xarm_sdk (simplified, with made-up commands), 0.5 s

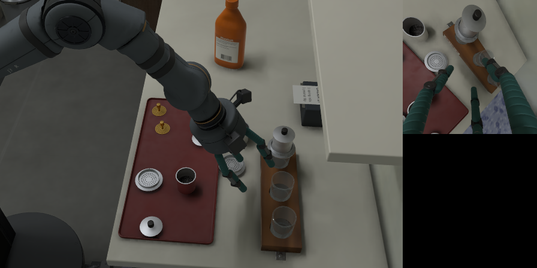R 735 -19 102, 45 5 -89, 89 9 45, 79. Camera 673 -662 979, -5 64 -76, 100 7 0
arm.set_servo_cartesian([735.1, -18.5, 102.4, 153.2, -0.3, 96.2])
arm.set_gripper_position(528)

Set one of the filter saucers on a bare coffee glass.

arm.set_servo_cartesian([693.5, 53.2, 73.6, 153.6, -0.4, 109.3])
